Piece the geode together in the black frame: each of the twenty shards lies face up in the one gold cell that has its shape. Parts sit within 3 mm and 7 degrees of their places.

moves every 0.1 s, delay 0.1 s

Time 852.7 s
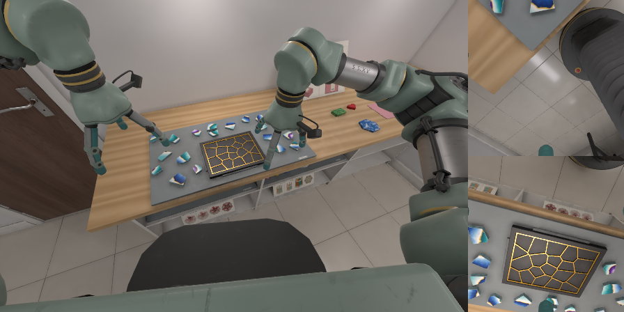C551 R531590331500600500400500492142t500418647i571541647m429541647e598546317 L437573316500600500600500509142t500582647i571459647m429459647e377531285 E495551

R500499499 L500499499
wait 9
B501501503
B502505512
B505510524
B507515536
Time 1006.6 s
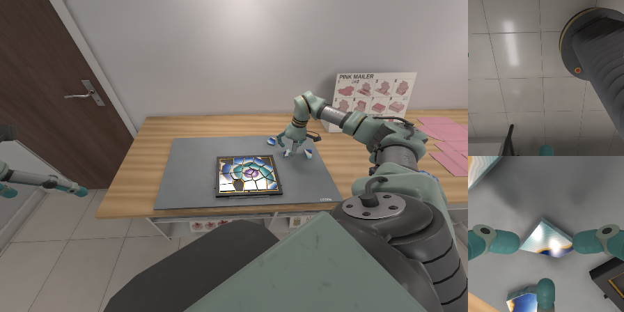C548 R565641384500600500408500461051t500467635i529517635m471517635e604573325 L405573279500600500586500552142t500582647i571459647m429459647e364532224 E469548

R499517498t500504499i495497498m505497498
R499515499t500506497i492496496m508496496
R500512499t500507497i490494495m510494495
R500507498t500497500i501501499m499500499
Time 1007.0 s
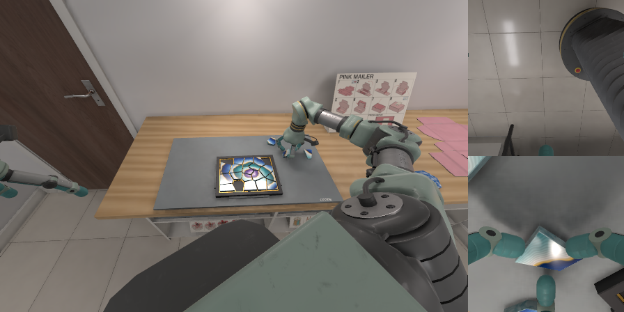C548 R565646384500600500407499462036t500473632i522513632m478513632e603576325 L405573279500600500586500552142t500582647i571459647m429459647e364532224 E469548

R500503498t500496501i505503502m495503502
Ri508505503m493504503
Ri508505504
Ri508505504m499501500
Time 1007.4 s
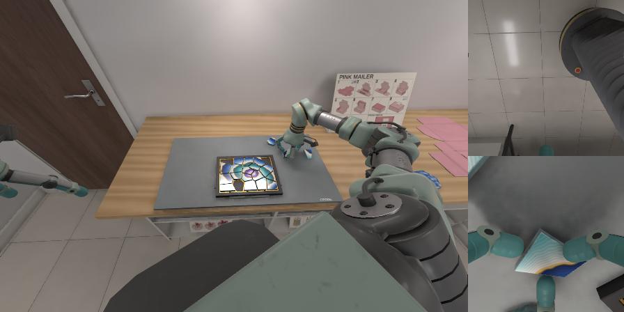C548 R565647384500600500407500462040t500470633i523512630m475514633e603577325 L405573279500600500586500552142t500582647i571459647m429459647e364532225 E469548

Ri506505504
hold
Ri498499500
Ri497498499
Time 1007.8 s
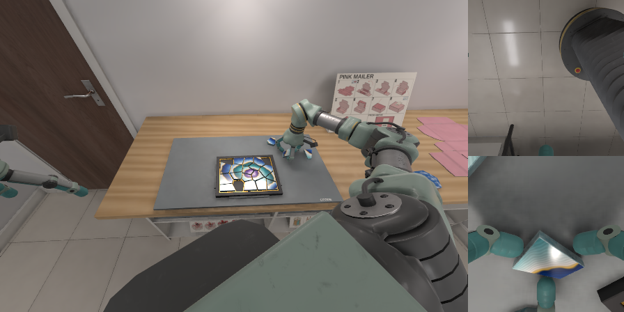C548 R565648383500600500407500462046t500470633i529517634m474515633e603577325 L405574279500600500586500552142t500582647i571459647m429459647e364532224 E469548

R500489498i497498499
R500476498
R500470499
R500477499501500499500
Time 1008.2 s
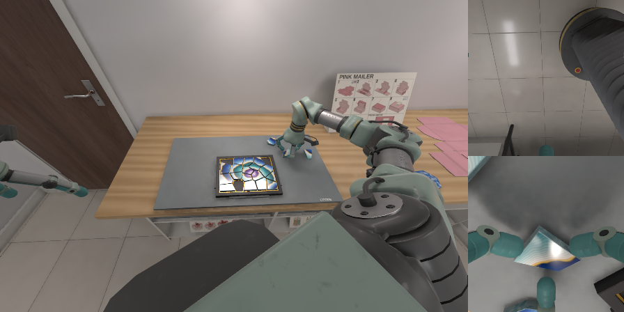C548 R565644384500600500407500462044t500470633i526515633m474515633e603576325 L405573279500600500586500552142t500582647i571459647m429459647e364532224 E469548

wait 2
R500497498500500500500
hold
R499500499
R499510499500502500500
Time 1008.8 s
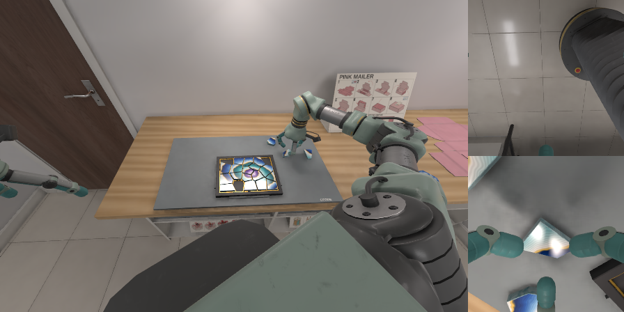C548 R565640383500600500407500462044t500470633i526515633m474515633e604573325 L405573279500600500586500552142t500582647i571459647m429459647e364532224 E469548

R499521499500504500500
R500523499
R500518499
hold
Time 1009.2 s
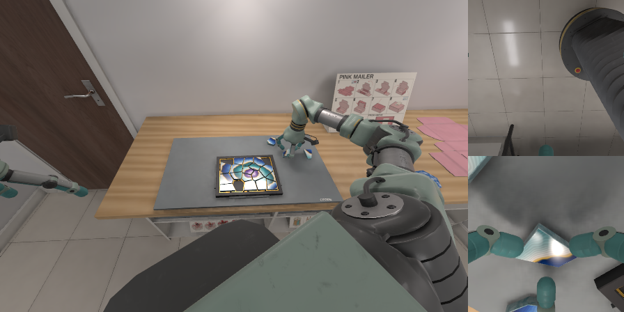C548 R565646384500600500406500465044t500470633i526515633m474515633e603576325 L405573279500600500586500552142t500582647i571459647m429459647e364532224 E469548

hold
hold
hold
Rt500506500i496498500m503498500
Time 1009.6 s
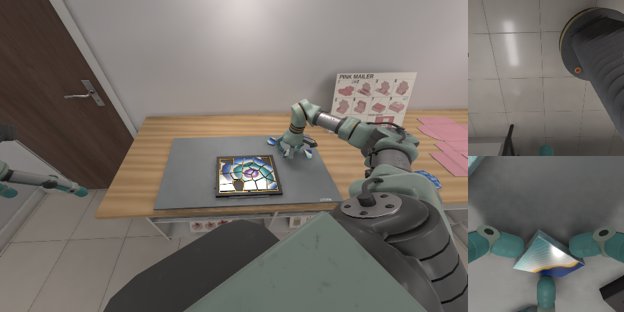C548 R565648384500600500406500466044t500470633i526515633m474515633e603577325 L405573279500600500586500552142t500582647i571459647m429459647e364532224 E469548

R500499499i495497500m504497500
Rt500506500m504497500
Rt500504500i495497500m504498500
Rm504498500
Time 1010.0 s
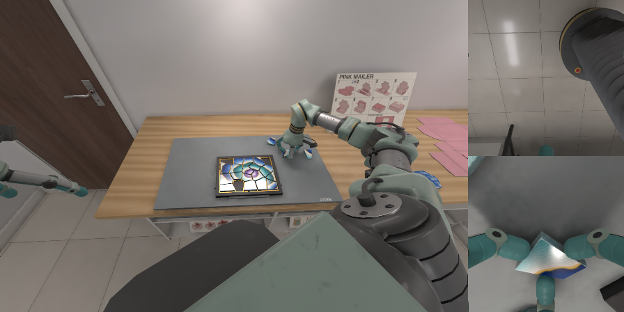C548 R565648384500600500406500466034t500476633i522513633m478512633e603577325 L405573279500600500586500552142t500582647i571459647m429459647e364532224 E469548

Rt500500499i496498498m504498498
Rt500503497i492496495m507496495
Rt500506496i489494493m511494493
R500497498m510495494
R500492498t500503498i493496495m507497496
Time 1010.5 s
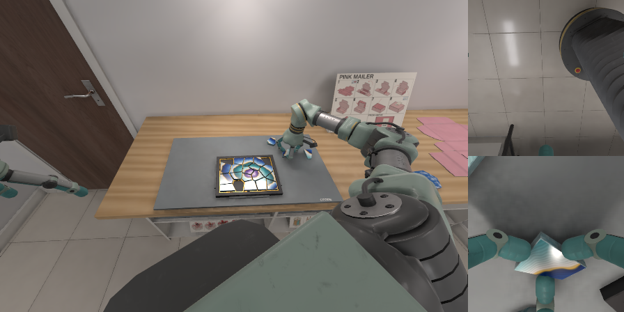C548 R565648384500600500406500466031t500477632i521512633m479511632e603577325 L405573279500600500586500552142t500582647i571459647m429459647e364532224 E469548

R499486498500499500500
R494479496500492500500i493497496
R487475492500481500500
R476476487500465500500
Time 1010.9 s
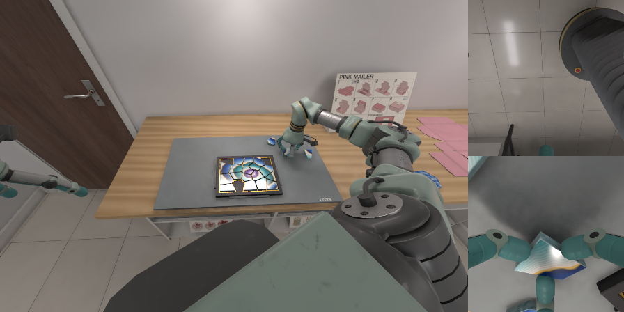C548 R565645384500600500407500464031t500477632i521511632m479511632e603576325 L405573279500600500586500552142t500582647i571459647m429459647e364532224 E469548

R467480483500452500500
R460487480500443500500
R457493479500439500500i492498496m507496496
R457497478500438500500t500504498i491497495m508496495
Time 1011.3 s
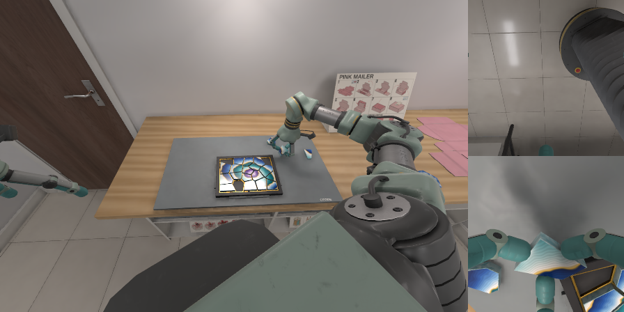C548 R556639379500600500433500426031t500477631i521511632m479511632e602573326 L405573279500600500586500552142t500582647i571459647m429459647e364532224 E469548

R458499479500440500500t500505498i490496495m509495495
R464503482500448500500t500506497i489496494m510495494
R473507486500460500500
R484507491500476501500
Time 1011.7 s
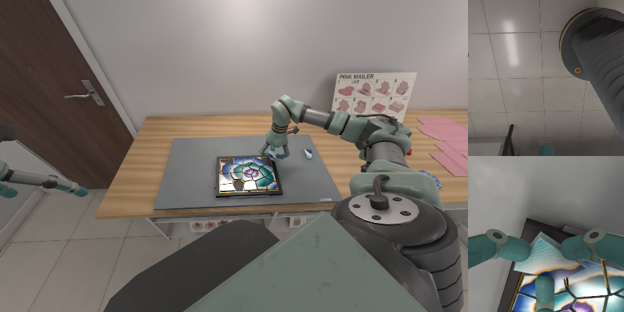C548 R542639373500600500493501400031t500477632i521511632m479511632e598574330 L405574279500600500586500552142t500582647i571459647m429459647e364532224 E469548

R492504495500488501500
Rt500503498i493498496m507497496
hold
hold
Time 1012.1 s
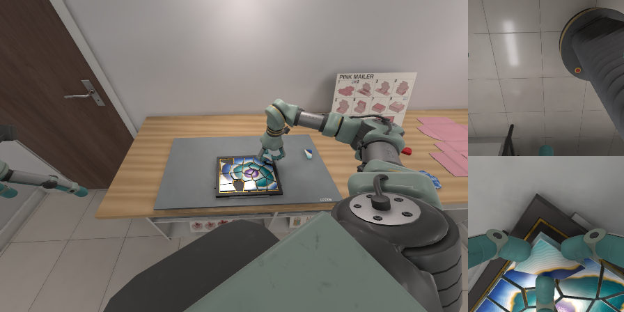C548 R538641371500600501515501401031t500477632i521511632m479511632e596575331 L405573279500600500586500552142t500582647i571459647m429459647e364532224 E469548

R500501499500499500500t500503499
R500503500
R500506499
R500507499500499499500
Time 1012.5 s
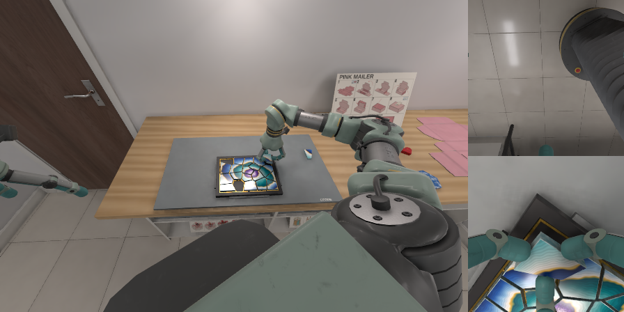C548 R538642371500600500516500401031t500477632i521511632m479511632e596575331 L405573279500600500586500552142t500582647i571459647m429459647e364532224 E469548

R500507499
R500506499m507496496
hold
hold
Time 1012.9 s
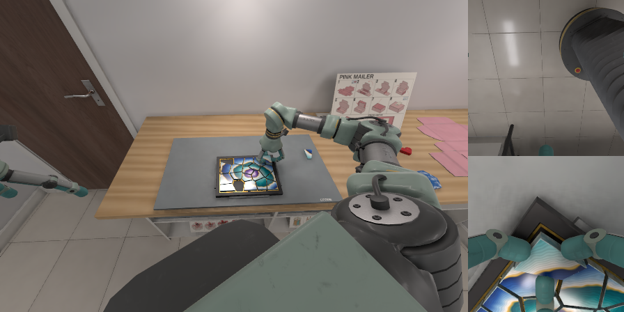C548 R538644371500600500517500401031t500477632i521511632m479511632e596576331 L405573279500600500586500552142t500582647i571459647m429459647e364532224 E469548

hold
Rt500502499i494499498m505498498
R500498499t500501499i498500499m502499499
Rt500499500i501500500m499500500
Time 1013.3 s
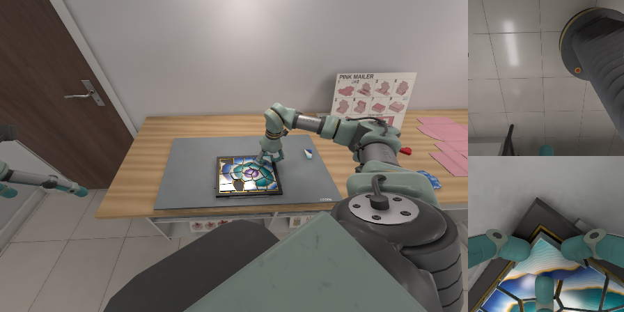C548 R538645371500600500517500401031t500477632i521511632m479511632e595577331 L405573279500600500586500552142t500582647i571459647m429459647e364532224 E469548

R500497499t500498500i502501500m498501500
R500492499t500496500i503502500m497502500
R502487499t500496500i503502500m497502500
R511484502501501500500m498502500
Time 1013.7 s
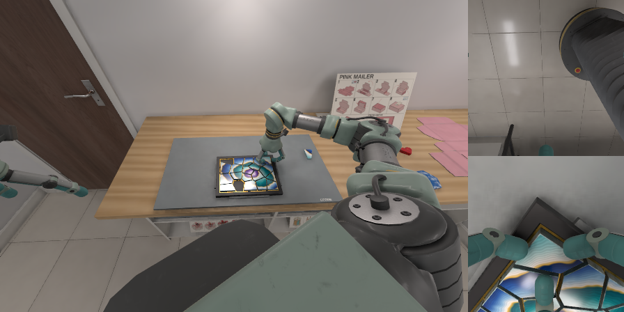C548 R538644371500600500516500401037t500473632i523512632m477512632e596576331 L405574279500600500586500552142t500582647i571459647m429459647e364532224 E469548

R525485505501502500500i502501500
R546488511500504500500i501501500m499502500
R564491516500506500500t500499501m499501501
R577494519500507500500
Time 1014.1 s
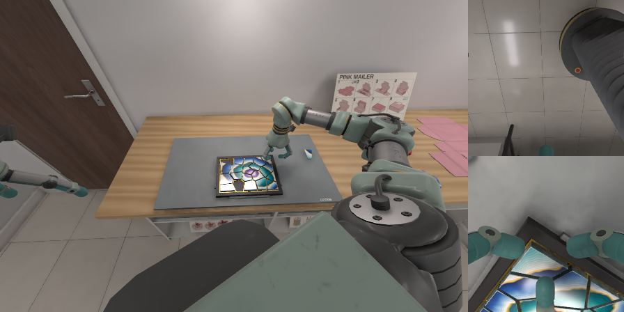C548 R547639374501600501514501401041t500471632i525514632m475514632e600573329 L405574279500600500586500552142t500582647i571459647m429459647e365532224 E469548

R581496520500508501500
R582497521500508500500
R580498520500508500500
R568501517500506500500
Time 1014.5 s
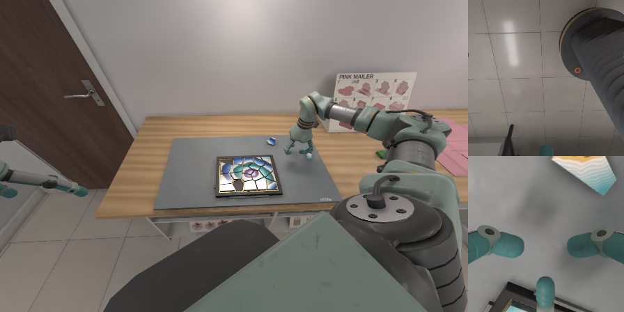C548 R573639381500600500505500400043t500470633i525514632m474514633e609566322 L405573279500600500586500552142t500582647i571459647m429459647e364532224 E469548

R552503512501505500500
R531503506
R515501502
hold
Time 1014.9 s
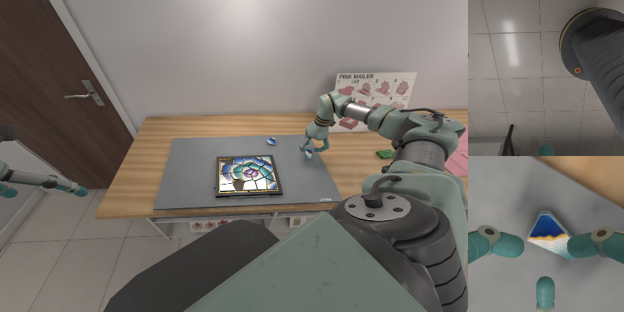C548 R589640385500600500500500400043t500470633i525514632m474514633e611564320 L405573279500600500586500552142t500582647i571459647m429459647e364532224 E469548

hold
R500498499
hold
R500504499
R499515498
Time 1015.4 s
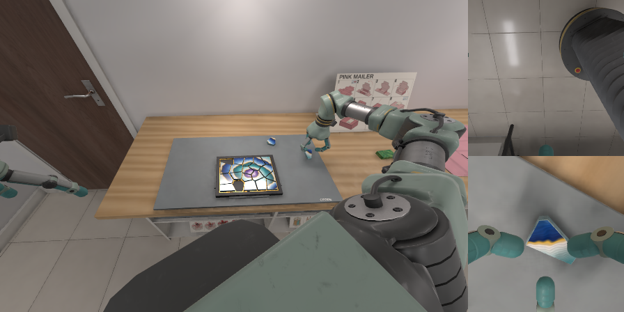C548 R590640385500600500500500400043t500470633i525514632m474514633e612564320 L405573279500600500586500552142t500582647i571459647m429459647e364532224 E469548

R499522497
R500520497
R500513499
hold
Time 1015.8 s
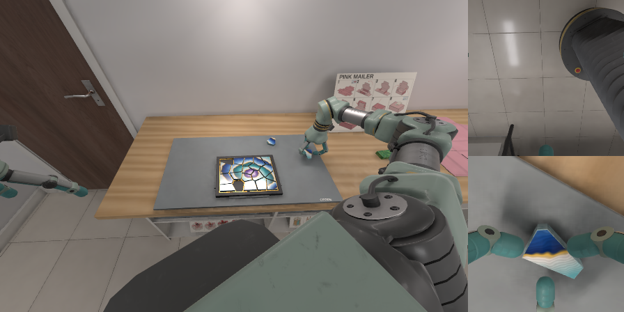C548 R590647385500600500500500400043t500470633i525514632m474514633e611566320 L405573279500600500586500552142t500582647i571459647m429459647e364532224 E469548

hold
hold
R500498498
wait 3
Rt500506500i496498500m505498500
hold
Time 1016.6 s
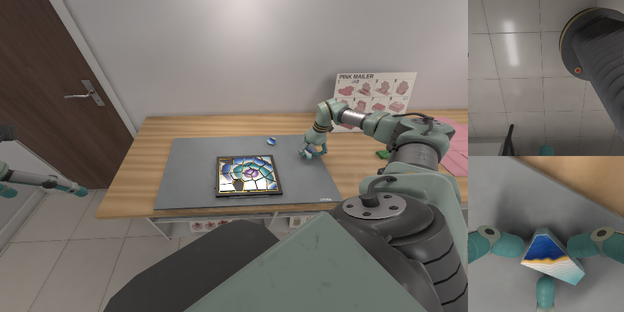C548 R590648385500600500500500400043t500471633i525514632m474514633e610567320 L405573279500600500586500552142t500582647i571459647m429459647e364532224 E469548

Rt500505500i496498500m505498500
Rt500503500i496498500m505497500
Rt500503500i496498500
Rt500499499i498499499m502499498
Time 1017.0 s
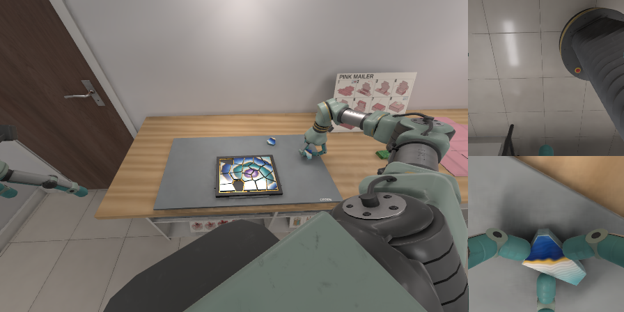C548 R590648385500600500500500400031t500477633i521512633m480512633e610567320 L405573279500600500586500552142t500582647i571459647m429459647e364532224 E469548

Rt500502497i494497496m506497495
Rt500505496i490495494m510494493
R499495499t500506496i490495493m511494493
R499490498t500506497m511495494
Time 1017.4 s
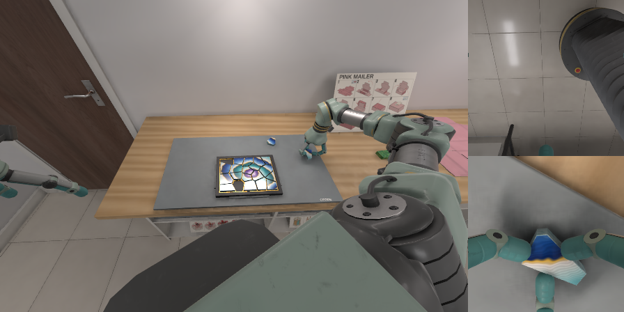C548 R590648385500600500500500400030t500477631i521511632m480510632e610567320 L405573279500600500586500552142t500582647i571459647m429459647e364532224 E469548

R493482497500503500500m511497494
R481476495500509500500
R463475493500517500500
R444479490500526500500
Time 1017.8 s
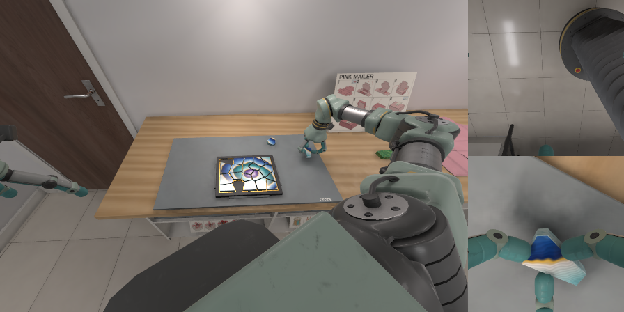C548 R587643385500600500494500400030t500477631i521511632m480510632e611565320 L405573279500600500586500552142t500582647i571459647m429459647e364532224 E469548

R429485488500533500500
R419491486500537500500
R414495486500540500500
R412497485500541500500
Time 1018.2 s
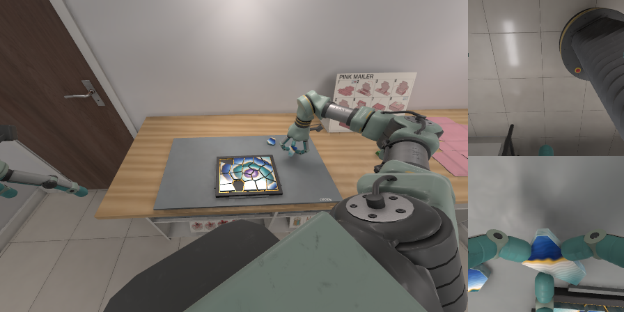C548 R564638381500600500460500408030t500477631i521511632m480510632e607568324 L405574279500600500586500552142t500582647i571459647m429459647e364532224 E469548

R412498485500542500500
R412498485500541500500
R412499484500541501500
R412499484500541501500e437523526
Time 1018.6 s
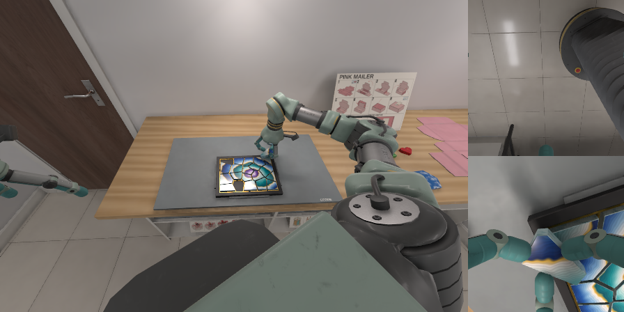C548 R536638377501600500423501436030t500477631i521511632m480510632e594577332 L405574279500600500586500552142t500582647i571459647m429459647e364532224 E469548

R413499484500541501500e435512526
R416498485500540500500t500505498i490494494m512498494e434503525
R425500487500535500500e438499521
R439505489500529500500e447501515
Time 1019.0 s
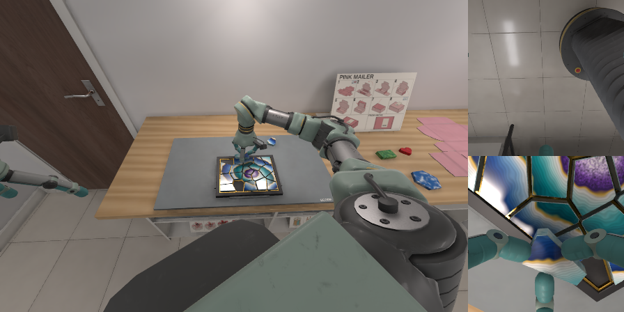C548 R508639372500600500403500476030t500477632i521511632m480510632e574582340 L405574279500600500586500552142t500582647i571459647m429459647e365532224 E469548

R458507492500520500500e461502509
R477505495e477502504
R491501497500505501500e489501502
R498499499
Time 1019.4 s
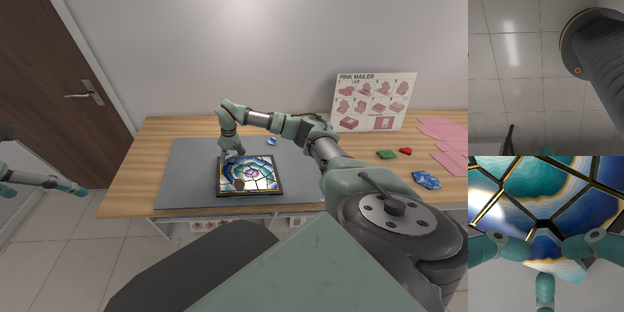C548 R495641370501600500400501498030t500477632i522511632m481510632e561582344 L405574279500600500586500552142t500582647i571459647m429459647e365532224 E469548

Ri488494493
hold
L500499499
hold
R501500499501502499500
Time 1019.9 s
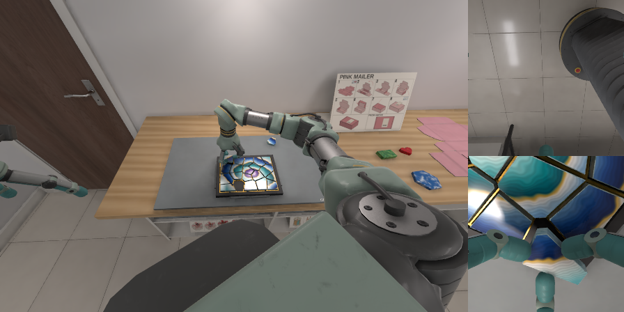C548 R494641370500600500400500499030t500477632i522511632m481510632e560582344 L405573279500600500586500552142t500582647i571459647m429459647e365532224 E469548

R502502499501504498500
R502505499500505498500e495498501
R502507499e495499501
R501507500e496498501
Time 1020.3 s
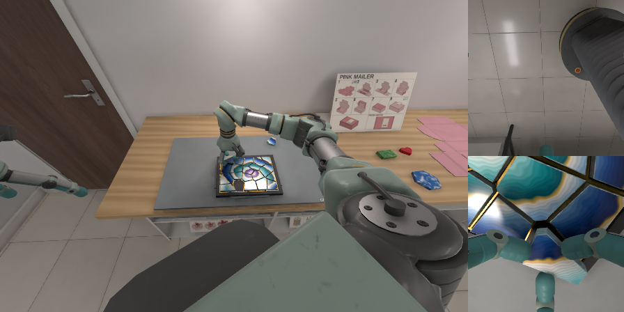C548 R495642370502600500400502503030t500477632i522511632m481510632e560583344 L405574279500600500586500552142t500582647i571459647m429459647e365532224 E469548

R501507499
R500505499
hold
hold
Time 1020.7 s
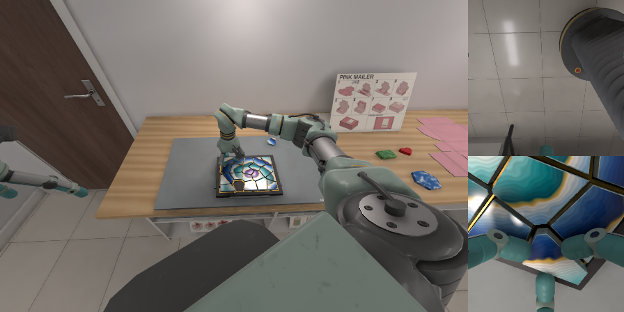C548 R495645370502600500400502504030t500477632i522511632m481510632e559582344 L405574279500600500586500552142t500582647i571459647m429459647e365532224 E469548

hold
Rt500503499i494497497m506499498
R501499499t500499500i499500500m501500500
Rt500498500i501501500m499501500
R501497499t500497500i503502500m497502500
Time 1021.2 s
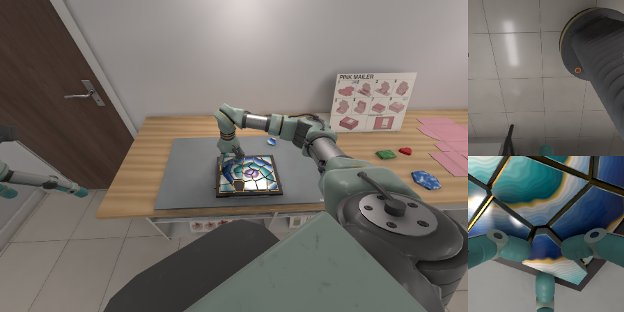C548 R495645370502600500400502504030t500477632i521511632m480510633e559583344 L405574279500600500586500552142t500582647i571459647m429459647e365532224 E469548

R501493499t500496500i504502500m496502500
R502487500t500493500i507504502m493504500
R510484505i505503500m494504500
R521485512500499500500i503503500
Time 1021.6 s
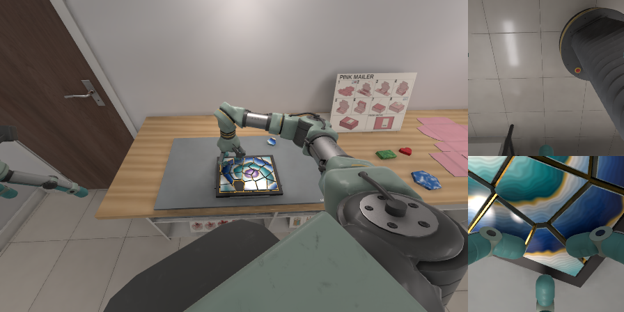C548 R495643370502600500400502504042t500471632i526514633m475513632e560582344 L405574279500600500586500552142t500582647i571459647m429459647e365532224 E469548

R539488523500498500500
R554491533500497501500i500501500
R564494539500497501500
R568496541501497501500
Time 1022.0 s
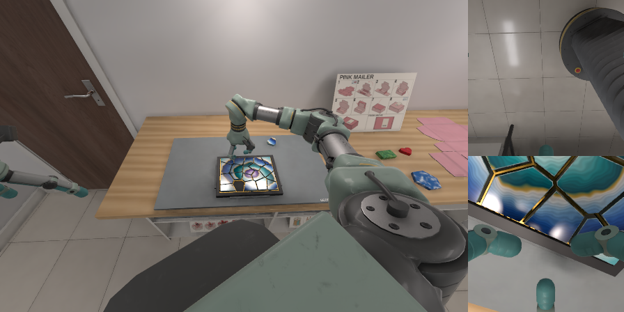C548 R507639378501600500400501501048t500468632i528516632m472516633e567578344 L405574279500600500586500552142t500582647i571459647m429459647e365532224 E469548

R569497542501497500500
R569498542501497500500
R568498542500497500500
R566498540500497501500
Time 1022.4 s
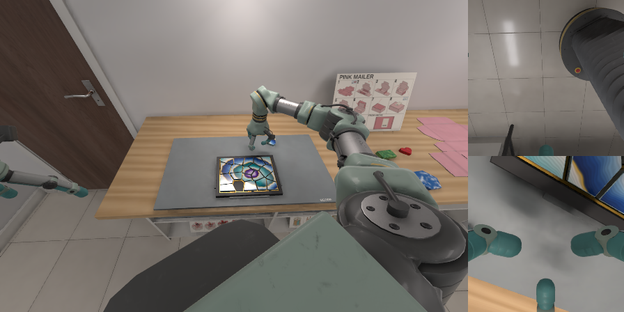C548 R529639392501600500400501498048t500468632i528516632m472516633e577574342 L405574279500600500586500552142t500582647i571459647m429459647e364532224 E469548

R557501534
R544503525501498500500
R527503515
hold
